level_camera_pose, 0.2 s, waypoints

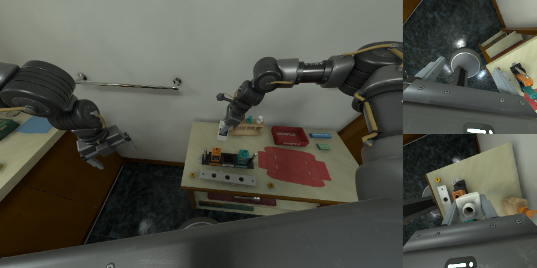R 102 478 420, -34 94 7, 18 -1 98, 46. L -304 436 238, 0 100 0, 81 0 58, 110. Camera 1539, 0 79 62, 100 0 0
R526620355466594507518499598046 L424609310500600500581500558110

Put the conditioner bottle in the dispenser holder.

R534629344466594504511500599041
